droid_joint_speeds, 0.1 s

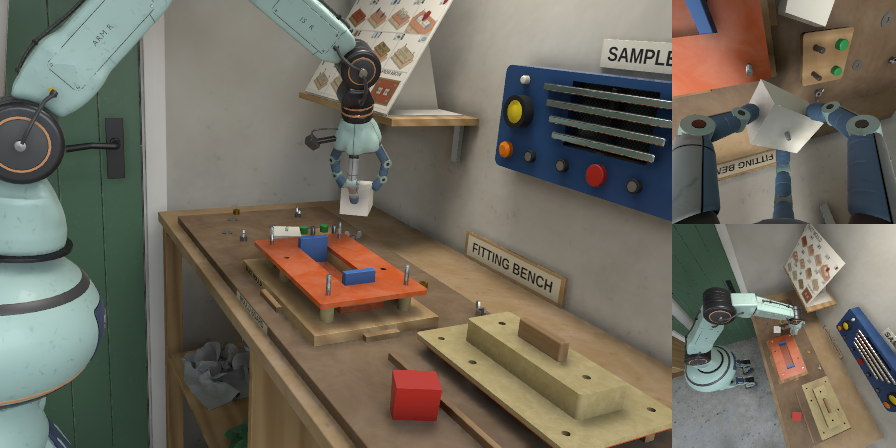R joints 1 27 91 19 46 -68, 573 45 173, 19 23 -95, 56 78 30, 58, tips 0 -39 146, 32 17 146, -32 17 146. Torso joints 291. Base. Camera -23 -1075 475, 43 86 -29, 90 -43 6

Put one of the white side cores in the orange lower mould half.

[0.46, -0.28, 0.56, 0.33, 0.12, -1.78, 0.69, 0.000, 0.000, 0.000, 0.000, 0.000, 0.000, 0.000, 0.000, 0.000, 0.000, 0.000, 0.000, 0.00]
